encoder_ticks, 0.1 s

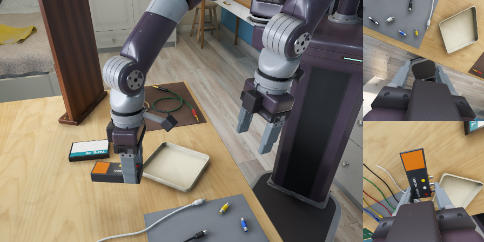R joints 8 70 11 49 4 46 49, 615 -253 82, 7 4 -100, -85 -52 -8, 55. L joints -29 36 23 87 9 28 -5, 447 -46 156, 6 -11 -99, -45 -89 7, 66. Torso joints 723. Camera 949 126 538, -67 -49 -56, -58 81 -1
2133,2843,2170,2607,2088,2575,2601,55,1714,2458,2315,3039,2145,2361,1992,66,723

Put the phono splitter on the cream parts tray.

2128,2817,2183,2630,2100,2582,2368,45,1722,2472,2313,3007,2192,2361,1844,66,723
